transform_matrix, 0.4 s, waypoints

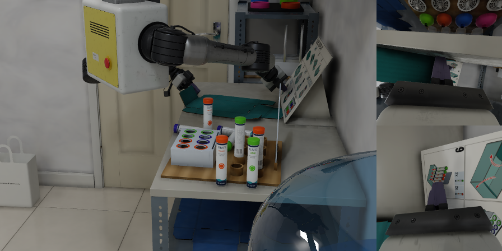R 753 39 920, 76 9 -65, 63 -36 69, 0. L 454 271 886, 43 -66 -62, 84 54 0, 0. Base. Camera -743 -1606 1528, 49 80 -34, 85 -53 0
right matrix: 0.177 0.627 0.759 0.753 0.927 -0.365 0.086 0.039 0.331 0.688 -0.646 0.920; gripper: 0.000
left matrix: -0.334 0.841 0.426 0.454 0.519 0.541 -0.662 0.271 -0.787 0.000 -0.617 0.886; gripper: 0.000
base: 0.000 0.000 0.000

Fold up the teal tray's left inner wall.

right matrix: 0.176 0.615 0.768 0.761 0.930 -0.360 0.075 0.028 0.323 0.701 -0.635 0.918; gripper: 0.005
left matrix: -0.337 0.836 0.434 0.450 0.515 0.549 -0.658 0.266 -0.788 0.001 -0.616 0.886
